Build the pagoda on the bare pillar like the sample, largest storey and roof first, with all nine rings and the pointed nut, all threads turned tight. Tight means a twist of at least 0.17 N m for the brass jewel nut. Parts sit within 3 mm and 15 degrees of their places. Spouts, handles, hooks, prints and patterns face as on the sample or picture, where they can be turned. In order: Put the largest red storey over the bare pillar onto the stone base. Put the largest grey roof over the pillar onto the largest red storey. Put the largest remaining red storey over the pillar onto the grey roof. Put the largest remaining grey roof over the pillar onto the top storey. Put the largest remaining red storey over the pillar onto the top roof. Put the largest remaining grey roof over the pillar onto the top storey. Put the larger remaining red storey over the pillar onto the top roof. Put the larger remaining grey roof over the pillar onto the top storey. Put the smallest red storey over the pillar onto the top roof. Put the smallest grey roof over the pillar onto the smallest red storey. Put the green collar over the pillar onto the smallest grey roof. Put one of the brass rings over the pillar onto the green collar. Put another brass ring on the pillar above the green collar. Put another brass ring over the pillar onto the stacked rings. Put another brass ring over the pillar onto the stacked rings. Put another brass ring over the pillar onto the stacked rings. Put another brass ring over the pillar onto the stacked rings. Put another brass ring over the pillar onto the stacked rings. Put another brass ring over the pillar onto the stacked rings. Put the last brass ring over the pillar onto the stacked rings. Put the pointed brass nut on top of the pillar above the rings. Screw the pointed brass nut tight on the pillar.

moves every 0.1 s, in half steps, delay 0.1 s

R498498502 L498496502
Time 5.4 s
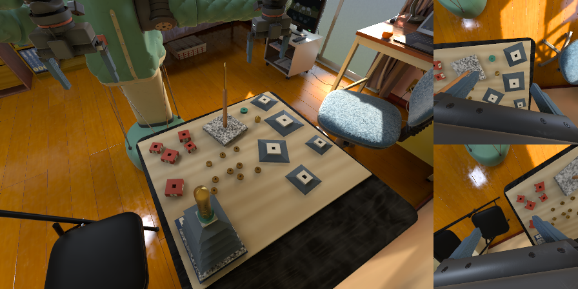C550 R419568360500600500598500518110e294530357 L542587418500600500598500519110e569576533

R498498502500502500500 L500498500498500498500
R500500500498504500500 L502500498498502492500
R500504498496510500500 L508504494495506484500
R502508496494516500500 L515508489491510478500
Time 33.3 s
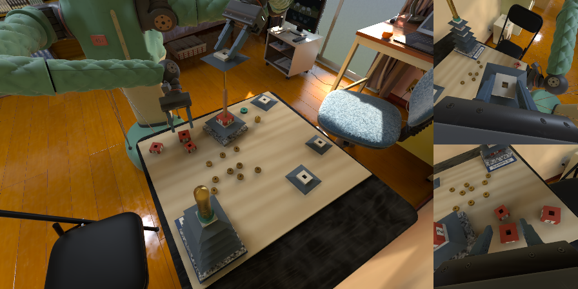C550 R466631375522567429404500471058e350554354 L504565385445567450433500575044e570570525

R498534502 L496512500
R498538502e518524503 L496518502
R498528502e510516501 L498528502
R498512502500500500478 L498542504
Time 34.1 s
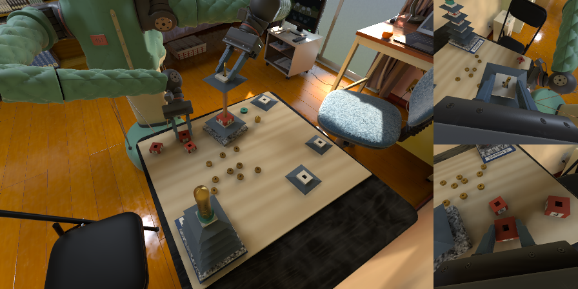C550 R466639375521567429404500472042e352559354 L504583385445567450434500575044e569576529

L498546502500500500500
L498546502
L498564502
R498496502 L498578502
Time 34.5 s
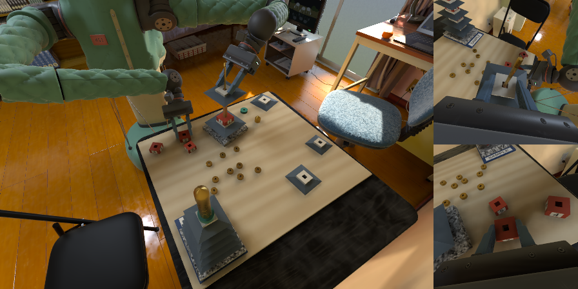C550 R466639375521567429404500472042e352559354 L504595385444567451434500575044e569581531

R500488504 L498584502
R502476506500498500500 L498584502
R506456508500496500500 L498566504
R512438509498492500500 L498548504
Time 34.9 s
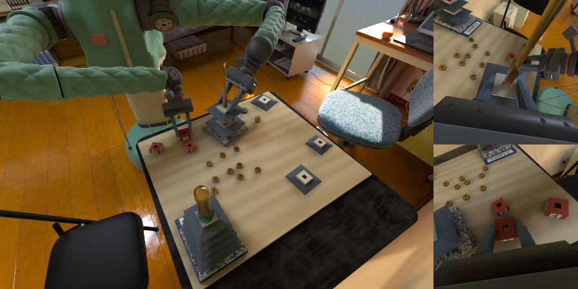C550 R466636376521567429404500471042e352558354 L504614385444567451434500575044e568584533

R522420509498490500500e504458506 L498526502e502484494
R530412508500486500500e504452508 L498512502
R534406508500486500500e502450508 L498502502
R534408506500486500500e502456508 L498498502500500500517
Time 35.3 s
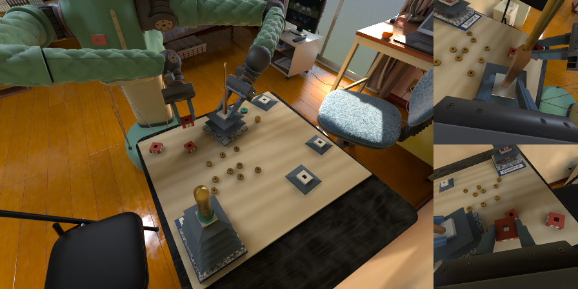C550 R472619377527567431407500463042e352548356 L504620385444567450433500575044e568584534

R536410506500486498500e505460510
R536408504500484498500e501460510 L498498502
R534408504500484500500e505462512
R534406504500486500500e505462512 L500494504
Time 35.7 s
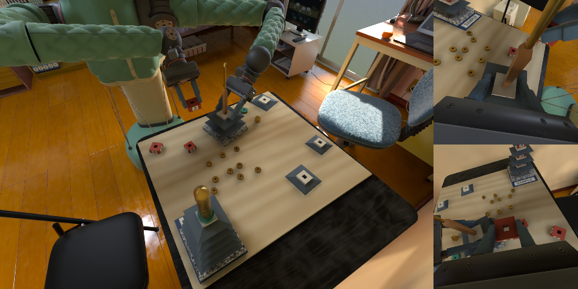C550 R480600378535567434412500453042e351538358 L504620385444567451433500575061e568584534

R534410506500486498500e507466512 L505494510
R536406506500484498500 L517492521500500500496
R536408508498484500500 L536490538
R536414510498486500500 L553490553
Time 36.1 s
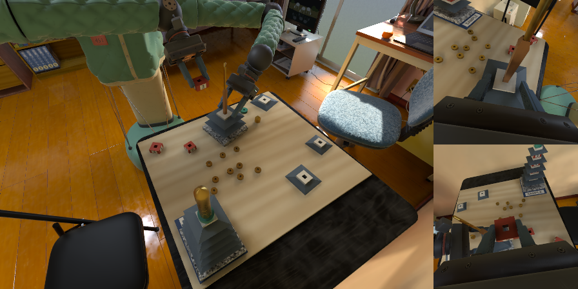C550 R487581379542567439417500444042e351528360 L507619388444567451433500575061e567588536

R539420512500488500500 L569492566500498500500e465580566
R541436514500488500500 L573496570500496500500e461570564
R549458517500490498500 L578502574500496500500e457568566
R549482519500492498500 L574504572500496500500e459556558
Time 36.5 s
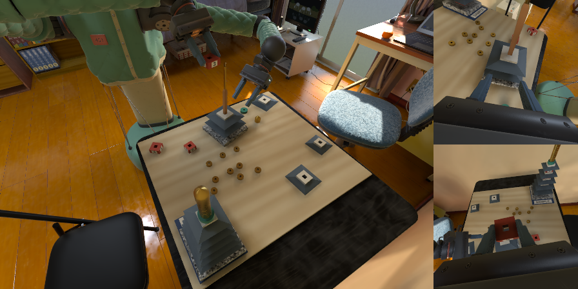C550 R497566382547567443423500436042e354522363 L522619402445567449432500573057e559606551

R541494516 L577510570e461548552
R531498514498496500500 L575514568500496498500e462542546
R518500509 L573522568e462538544
R508500506 L567526562502498500500e468528536
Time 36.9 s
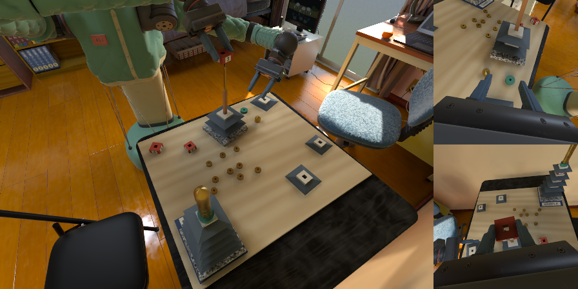C550 R506566384549567444425500434042e361523366 L539622417447567448430500571057e549618564

R502498502 L552526547502498500500e479516525
L535522530
L519514517
L508504508
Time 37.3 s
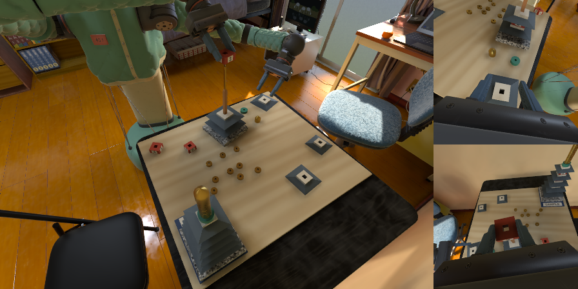C550 R507566385549567444425500434042e363523366 L549628426447567447429499570057e543623571

L502500506
hold
hold
hold
R498502502 L498508500
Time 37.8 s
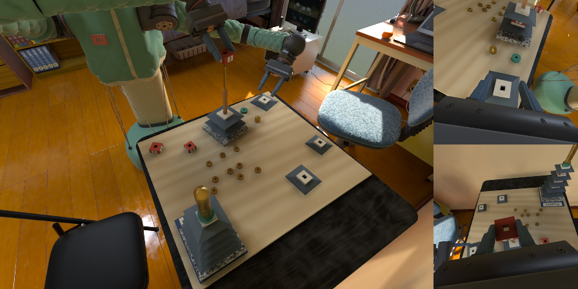C550 R507566385549567444425500434042e363523366 L550628426447567448429499571057e542623572

R496506502 L498522500
R496512502 L498532502
R498516502 L498536502
R498526502 L498526502
